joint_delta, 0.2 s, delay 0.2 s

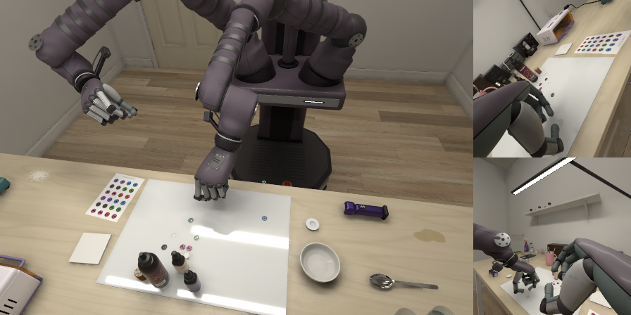R joints 6 37 -51 76 90 98 -78, 582 -372 943, 11 80 -59, 84 24 49, 11, tips 16 23 121, 16 62 123, 6 35 80, -9 32 70, -22 32 62. L joints -65 79 -61 70 64 36 -28, 663 -164 772, 0 1 -100, -89 46 1, 5, tips 16 -26 122, 16 -58 122, 7 -35 79, -9 -32 70, -22 -32 63. Torso joints 389. Camera 1041 -12 1338, -66 -15 -73, -18 98 -4

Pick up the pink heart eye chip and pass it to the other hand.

R500500500500500500500501t500500500i499499500m500500500r500500500l500500500 L506505502492500499502500t500500500i500500500m500500500r500500500l500500500
